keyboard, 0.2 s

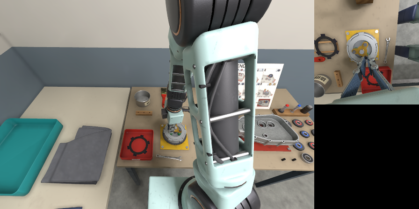R 70 632 353, -1 100 -1, 19 -1 -98, 9. Base. Camera 752, 0 77 63, 100 0 0

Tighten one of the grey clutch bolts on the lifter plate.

> w3 e23 x2
